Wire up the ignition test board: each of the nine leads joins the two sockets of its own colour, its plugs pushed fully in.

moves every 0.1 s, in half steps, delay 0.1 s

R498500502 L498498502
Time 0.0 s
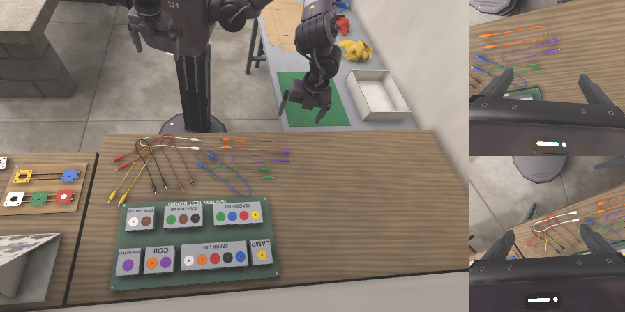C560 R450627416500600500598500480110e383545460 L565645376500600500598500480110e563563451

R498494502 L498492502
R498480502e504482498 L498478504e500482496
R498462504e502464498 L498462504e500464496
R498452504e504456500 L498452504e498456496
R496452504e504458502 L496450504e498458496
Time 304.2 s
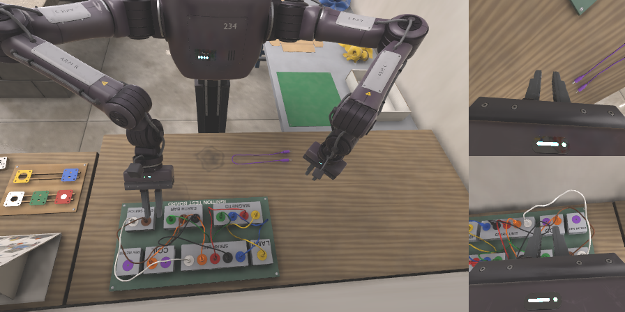C560 R462654294507571430400500491018e389580366 L581672337499600500425500566018e617583399

hold
hold
hold
L498500500
L498500500
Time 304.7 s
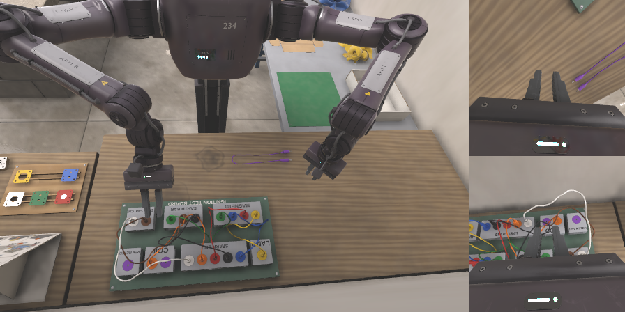C560 R462654294507571429400501491018e389580366 L580672337500600500425500567018e617583398

hold
hold
L475504515500506500500
L448510527500516500500
L426518540498528500500
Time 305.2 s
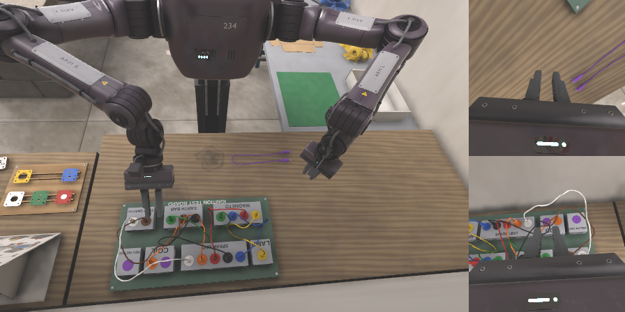C560 R462654294507571429400500491018e389580366 L577673339500600500428500569018e617584398

L409526551500538500500
R498498502 L403532554500546500500
L403536552500550500500e467502447
L405542552500550502500e456504440
L409548551500546502500
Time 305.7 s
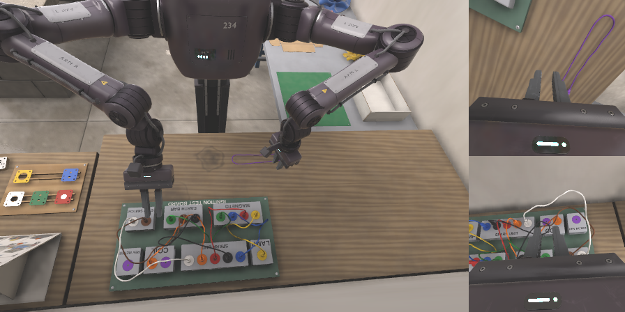C560 R462654294507571429400501491018e389580366 L552682352500600500461500592018e611585388

L414556549500538500500
L420564544500530500500
L433570537500516502500
L451570529
L472562519
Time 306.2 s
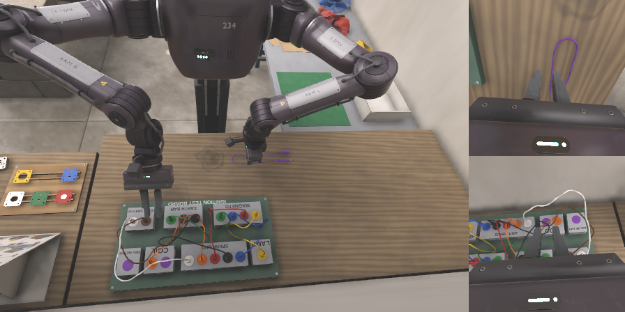C560 R462654294507571429400501491018e390580366 L530700363500600500487500599018e595593371

L487550511
L494532505
L498518502
L500508502
hold
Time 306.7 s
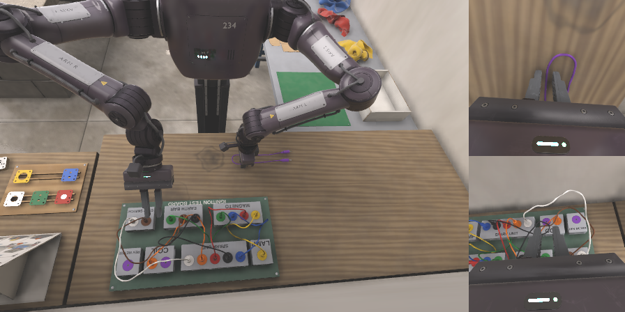C560 R462654294507571429400501491018e389580366 L527710365500600500487500599018e590601367

hold
L502502502500502500483
hold
hold
hold
hold
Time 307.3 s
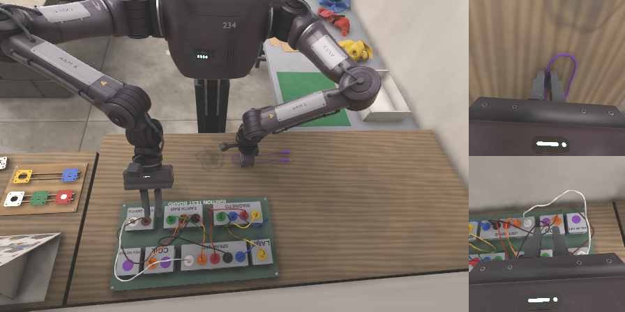C560 R462654294507571429400501491018e389580366 L527710364500600500488500599003e590601367

hold
L508488501e502484502
L519464492e517468508
L532432479498494500500
L547406471498486502500
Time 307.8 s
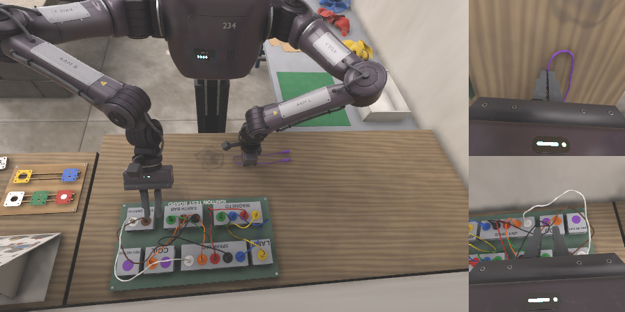C560 R462654294507571430400501491018e389580366 L530705363500600500487500599002e592598368

L557390464498476504500
L559386464497466506500
L557384464497454508500
L557386464497444512500e550466579
L557386462497440514500e542462580
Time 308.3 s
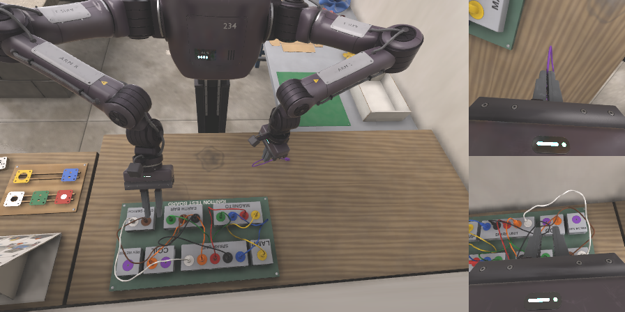C560 R462654294507571429400501491018e389580366 L545674353494600496457501590002e609584386

L557384462499438514500e531462573
L555386464499436514500e520464564
L555386464502438516500e512464555
L549386467504440518500e504466544
L538386476504438518500e498462536
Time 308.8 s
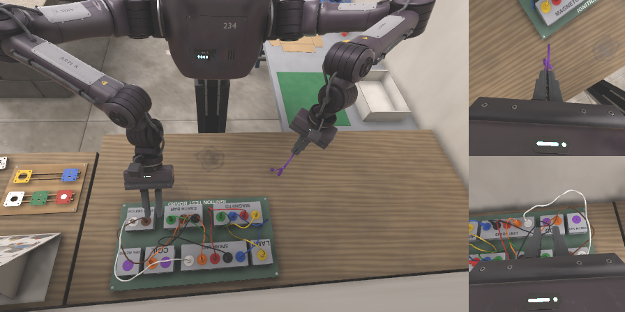C560 R462654294507571429400501491018e389580366 L561643342483598489414491550002e618574407

L519388484504438518500e489454529
L497386486506440520500e483456514
L479386486508442521500e478458500
L468386481508442521500e469448495
L459398472510442523500e467450487
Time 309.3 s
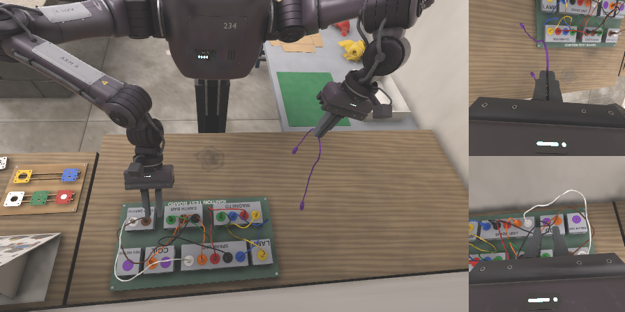C560 R462654294507571429400500491018e389580366 L562611337473594481404471494002e616563415

L450422467511442525500e469464475
L442452462513442525500
L433480454513442527500
L426496447515444527500
L418500442515444529500
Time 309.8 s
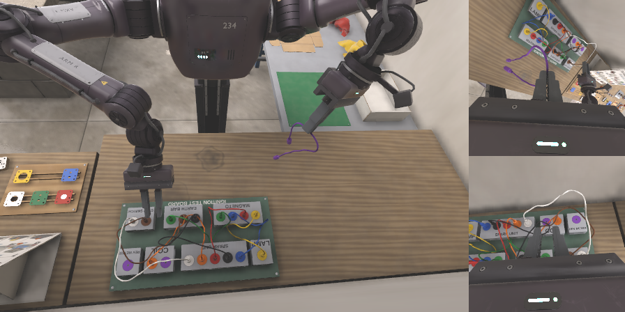C560 R462654294507571429400500491018e390580366 L546597326464590475431456442002e608555408

L411500438517444528500
L409498437517444530500
L409498437517446530500
L409500439519448532500
L411500438521448532500
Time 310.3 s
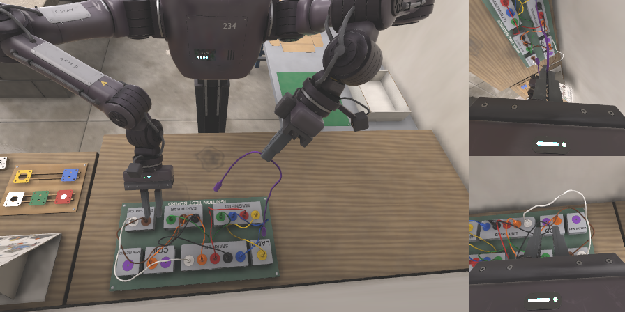C560 R462654294507571429400501491018e389580366 L522596308454583468483457411002e599557391

L413498436521448534500
L411498436523450534500
L411500438523450534500
L416498442521454532500e433518450
L424498445519462528500e432516459
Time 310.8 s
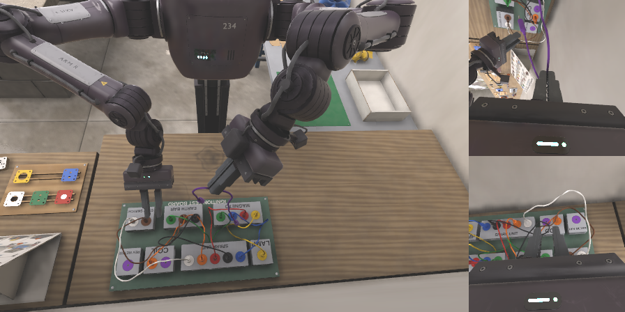C560 R462654294507571429400501491018e389580366 L497597289446575462538482409002e584562374

R510502501 L435498452516472522500e432516465
R528508497 L444498459512480517500e433514471
R550514493 L454498464507486511500e436508478
R569520489 L465498471
R571520489 L474498480
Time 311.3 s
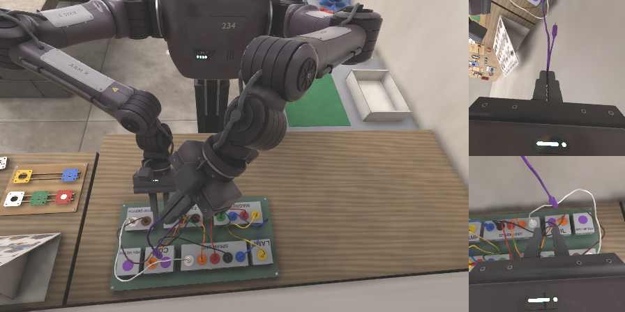C560 R469657292507571430400501491018e395579362 L480597277442571460557501418002e566565365

R558516492 L481498488
R536510496 L487496495
R514502503
R502498504500500500500 L498498504
hold
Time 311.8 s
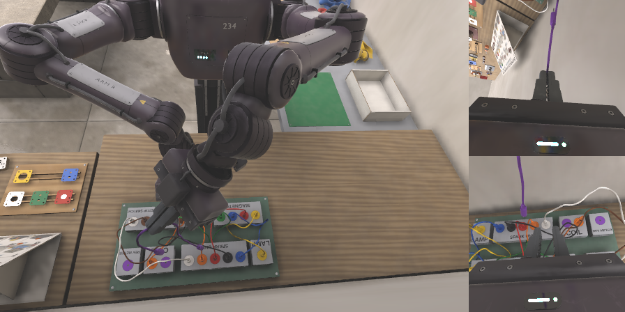C560 R480660290507571430400500491018e407581354 L476596273442571459557500418002e558565364

R502498502
hold
hold
R504498504 L507498507
L507498507
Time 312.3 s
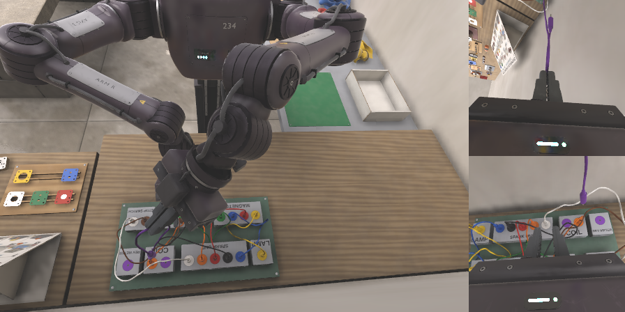C560 R480660290507571430400500491018e407581354 L476597273442571459557500418002e557565364

hold
hold
hold
hold
hold
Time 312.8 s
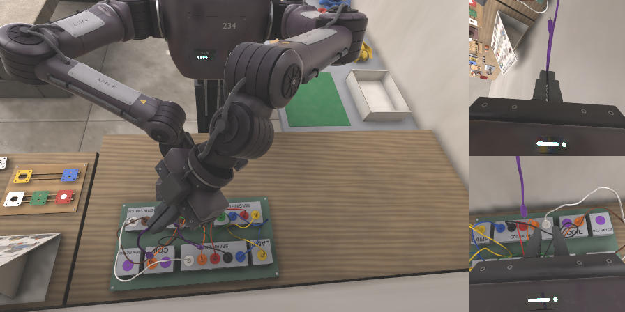C560 R480660290507571430400500491018e407581354 L476597273442571459557500418002e558565364

hold
hold
hold
hold
hold
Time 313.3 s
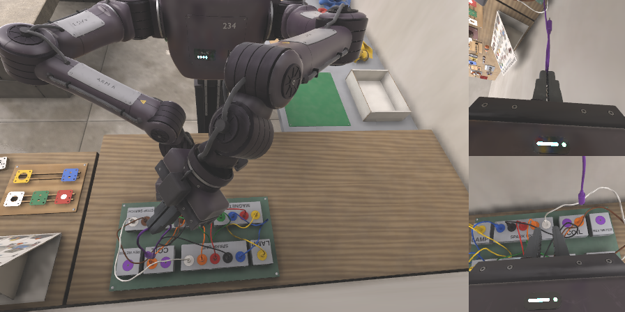C560 R480660290507571430400500491018e407581354 L476597274442571459557500418002e558565364

hold
hold
hold
hold
hold
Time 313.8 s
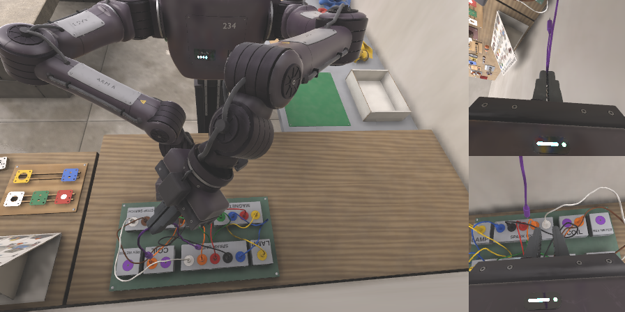C560 R480660290507571430400500491018e407581354 L476597273442571459557500418002e558565364

hold
hold
hold
hold
hold
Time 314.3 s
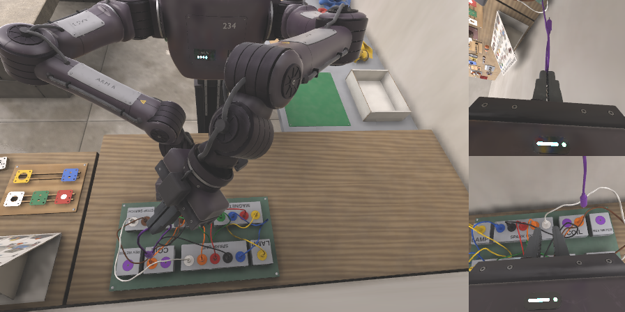C560 R480660290507571430400500491018e407581354 L476597273442571459557500418002e558565364

hold
hold
hold
hold
hold
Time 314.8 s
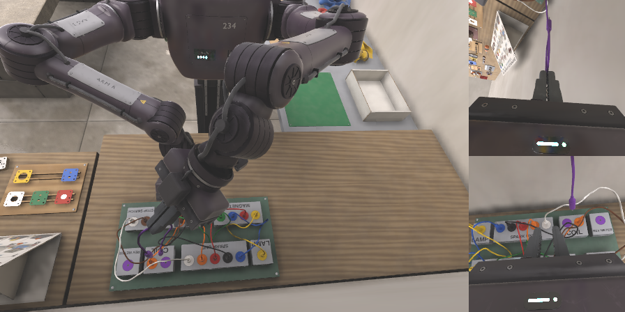C560 R480660290507571430400500491018e407581354 L476597273442571459557500418002e558565364

hold
hold
hold
hold
hold
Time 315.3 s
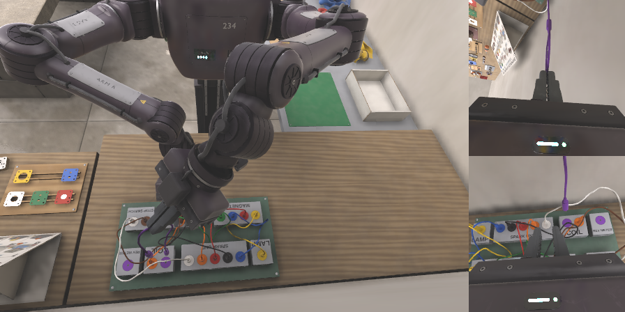C560 R480660290507571430400500491018e407581354 L476597273442571459557500418002e558565364

hold
hold
hold
hold
hold
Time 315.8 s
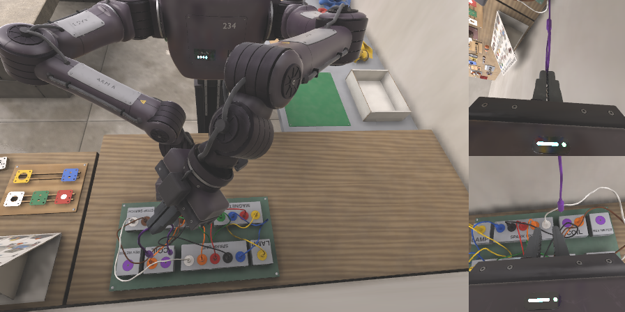C560 R480660290507571430400500491018e407581354 L476597273442571459557500418002e558565364

hold
hold
hold
hold
hold
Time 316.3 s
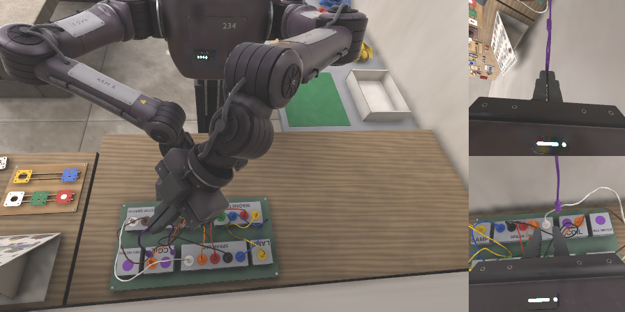C560 R480660290507571430400500491018e407581354 L476597273442571459557500418002e558565364

hold
hold
hold
hold
hold
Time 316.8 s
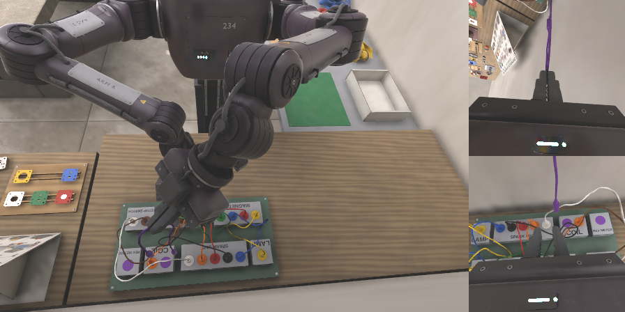C560 R480660290507571430400500491018e407581354 L476597273442571459557500418002e558565364

hold
hold
hold
hold
R492512479500500500518
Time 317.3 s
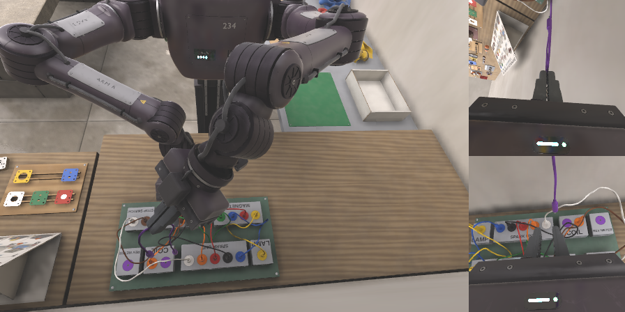C560 R480660290507571430400500491018e407581354 L476597273442571459557500418002e558565364

R485526451
R484528437e511516491
R487522435
R495510448500500500500
R499502470
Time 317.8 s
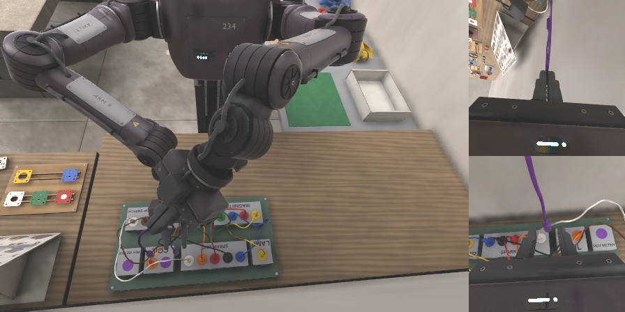C560 R476667275506571430400500491036e408584353 L476597273442571459557500418002e558565364

R503496490
hold
R502498504
hold
R502500502500500502464
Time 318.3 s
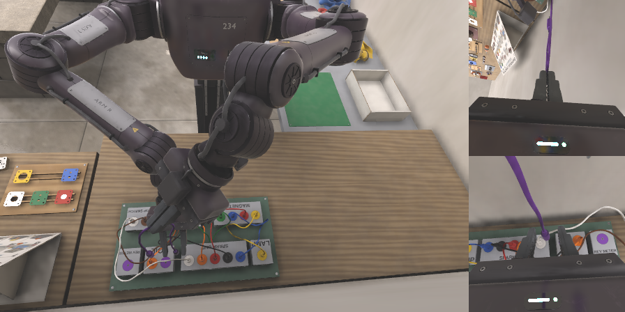C560 R477667273507571430400501491036e410585352 L476596274442571459557500418002e558565364

R502502502
R504502502500500500500
hold
R502500504
hold
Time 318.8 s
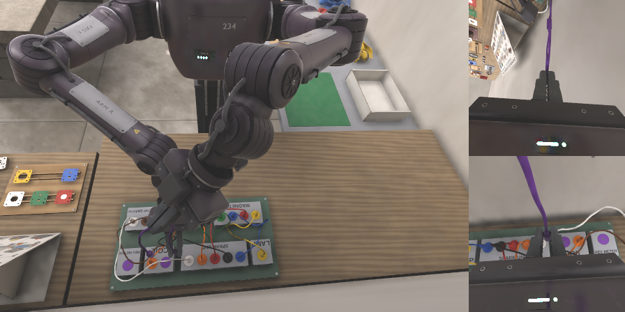C560 R477667272506571430400500491012e410585351 L476597273442571459557500418002e558565364

hold
hold
R500488502 L502494504
R496482502498500500500 L498490504
R478484498496500500500 L480494500
R457490494496500498500 L457500496
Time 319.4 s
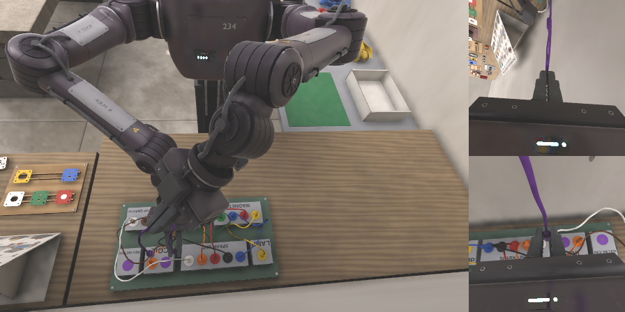C560 R477666272506571430400500491012e410585352 L476596273442571459557500418002e557564364

R451496493496500498500 L449504493
R455506492 L455510494
R476534496498500500500e496516498 L476536498
R496562500e513524489 L498562502
R508572501 L510574503
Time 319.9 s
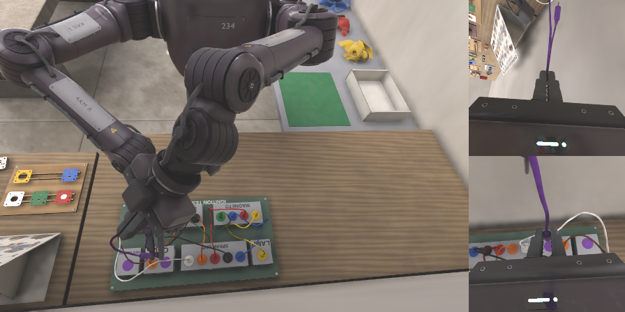C560 R465668270507569428400501491012e402586355 L464599271443571460557500418002e546566363

R506568503 L510570501
R500548504 L502548504
R496522504 L497522508
R499506506 L499506508
hold
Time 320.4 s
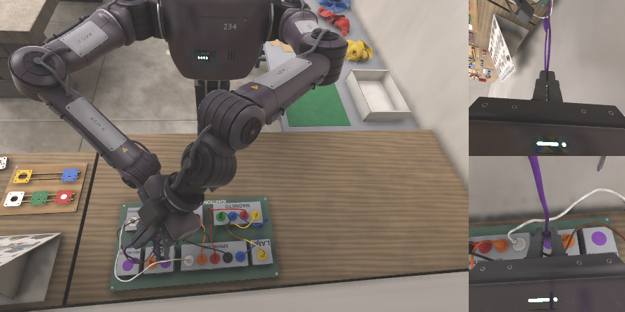C560 R466684270507569428400500491012e405593353 L466615271442571459557500418002e552574360

hold
hold
hold
R500498502
R498498502 L499496506
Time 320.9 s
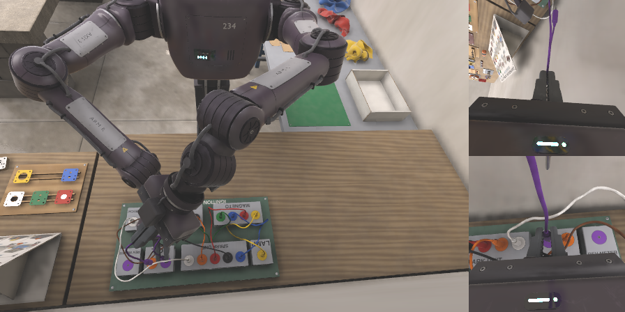C560 R466684270507569428400500491012e405593353 L466615271442571459557500418002e552574360

hold
R500496504
hold
hold
R502498502
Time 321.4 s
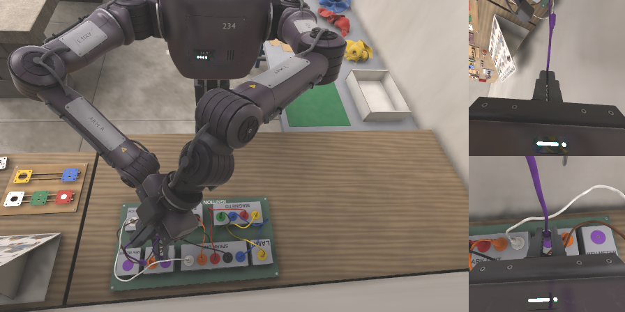C560 R466684270507569428400500491012e405593353 L465615271442571459557500418002e552574360

hold
L503498506
hold
hold
hold
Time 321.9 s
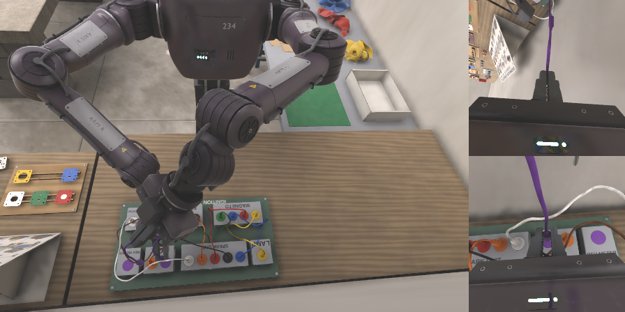C560 R466684270507569428400500491012e405593353 L465615271442571459557500418002e552574360

hold
hold
hold
hold
R500512504 L502506504
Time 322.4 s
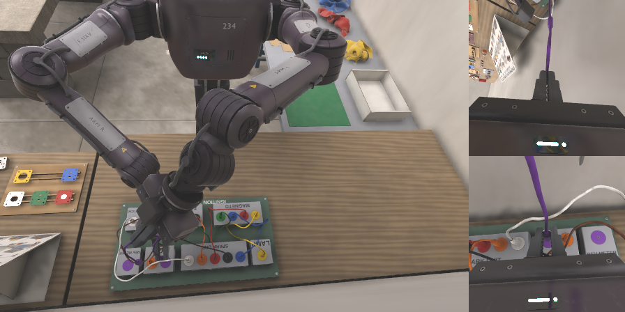C560 R466684270507569428400500491012e405593353 L465615271442571459557500418002e552574360

R500526504 L502516504
R500526504 L504526502
R502518502e506520495 L504530500
R502508500e502520500 L504534500
R502500498e500518500 L502534502e496518496
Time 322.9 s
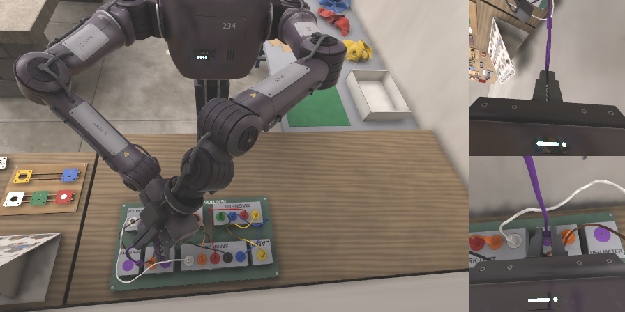C560 R466689270507569428400500491012e406596352 L466620271442571459557500418002e553577359

L502526502
R502498500 L502518504
R502508500 L502510504
R502514498
R502518500
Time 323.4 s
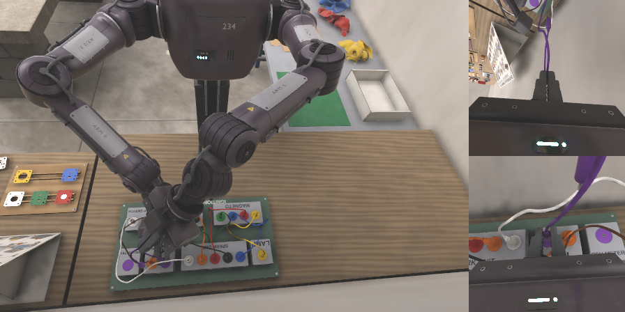C560 R466690269507569428400500491012e406598353 L465627270442571459557500418002e554580358

R500520502
R500514504
hold
hold
hold
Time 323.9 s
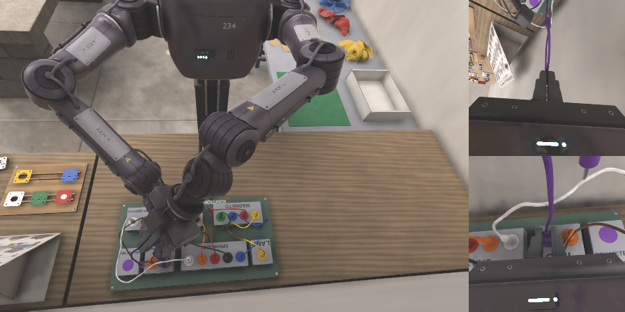C560 R466693269507568427400500491012e407600352 L466627270442571459557500418002e553580358

hold
hold
L504500502
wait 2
L502498502
hold
R500510504
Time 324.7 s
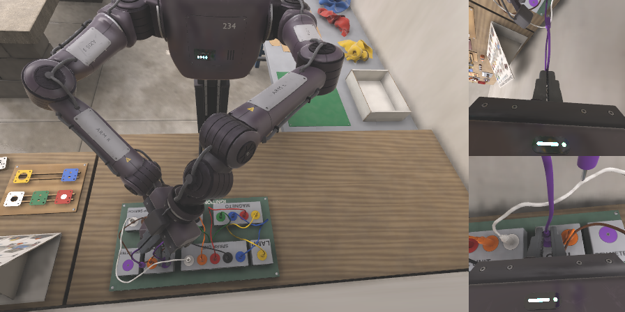C560 R466693269507568427400500491012e407600352 L466627270442571459557500418002e553580358

R500518504
R500526504
R500536504
R500538502
R500532504
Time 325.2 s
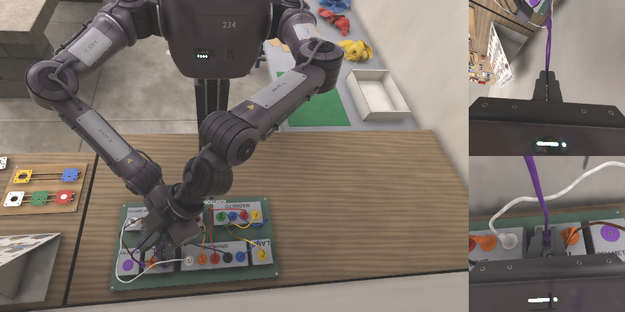C560 R466695269507567426400501492012e407602352 L466626271442571459557500418002e553580358

R500524504
R500510504
R500502504
hold
hold
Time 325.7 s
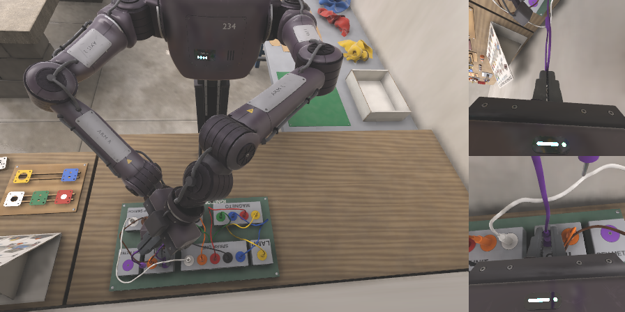C560 R466695269506568427400500491012e407601352 L466627269442571460557500418002e553581358

hold
hold
hold
R500502504500500500510
R500502504500500500509
hold
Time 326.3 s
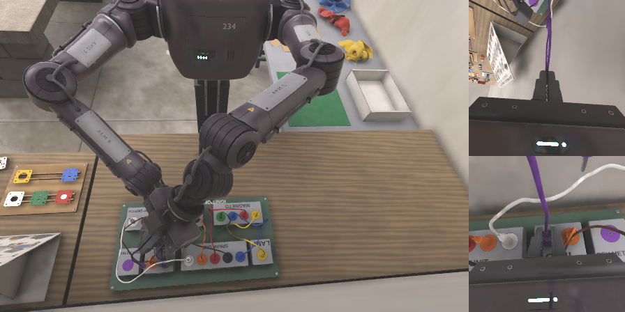C560 R466695269507568427400501491012e407601352 L466627270442571459557500418002e553580358

hold
hold
hold
R503486508 L499498506
R502468520 L495500507
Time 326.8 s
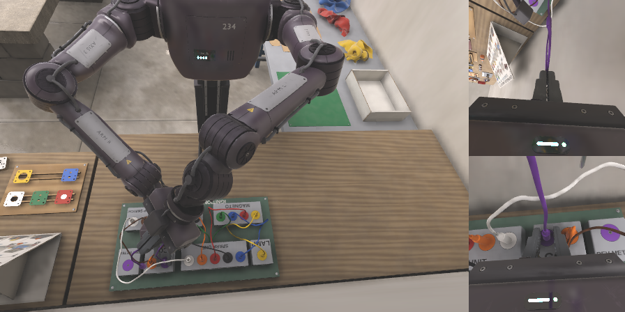C560 R466695269507568427400500491021e407602352 L466627270442571459557500418002e553580358

R494454523 L489502509
R484450518 L483502510
R463444516502500502500e466468521 L475504511
R440436520e449460535 L469506511
R422432526502500500500 L463508514
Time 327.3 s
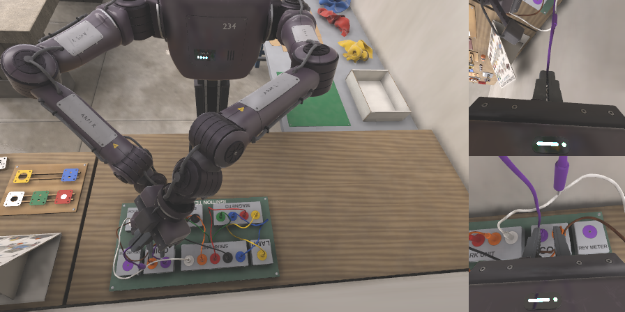C560 R460682274506569428400500491021e399595356 L460628271442571460557500418002e550581358

R415438531 L457510516
R411442531502500500500 L455508517
R413446531 L455510517
R422454528502500502500e448510567 L457510516
R438466522502500502500 L463508514
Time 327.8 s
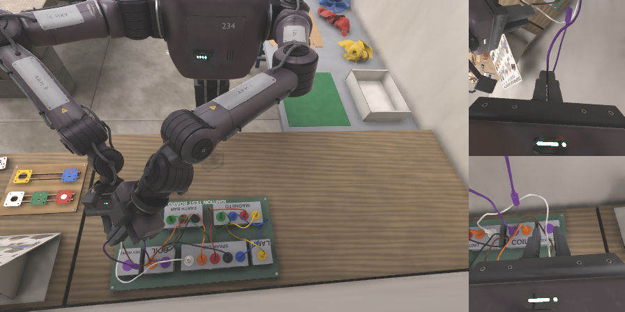C560 R436666281507570429400501491021e379589376 L447631274442571460557500418002e541583358

R459478514 L471506511
R484490506 L477504510
L483504510
L489502507
L495500507
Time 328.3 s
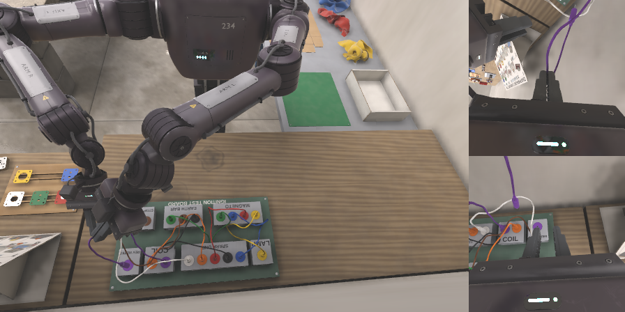C560 R428663283507571429400500491021e373591385 L439633276442571459557500418002e533584360

hold
hold
L502498504
hold
hold
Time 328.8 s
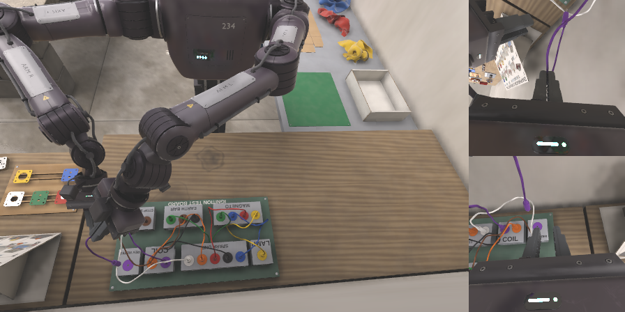C560 R428663284506571429400500491021e373591385 L438633276442571459557500418002e532584360

hold
hold
hold
hold
hold
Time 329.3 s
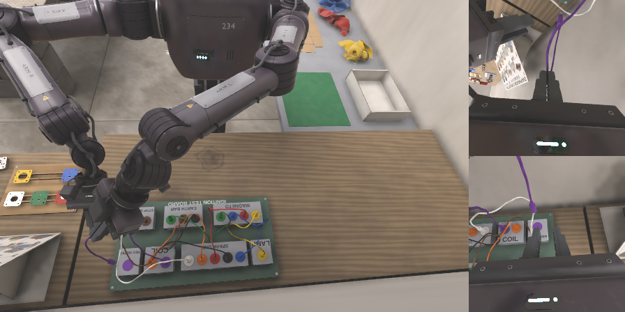C560 R428663283506571429400500491021e373591385 L438633276442571459557500418002e531584360

hold
hold
hold
hold
hold
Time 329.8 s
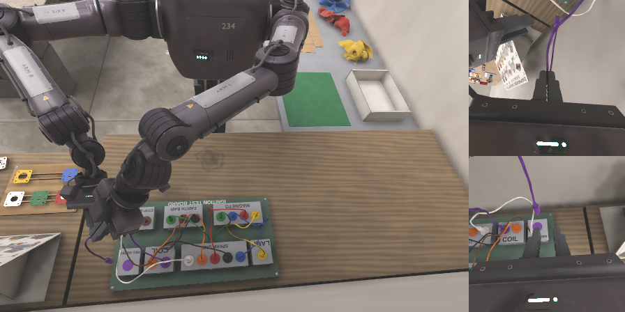C560 R428663283506571429400500491021e373591385 L438633276442571459557500418002e531584360

hold
hold
hold
hold
hold
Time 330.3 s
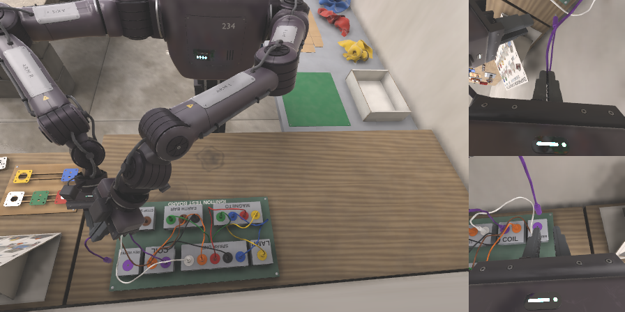C560 R428663283506571429400500491021e373591385 L438633276442571459557500418002e531584360

hold
hold
hold
hold
R512508483500500500515
R520520460
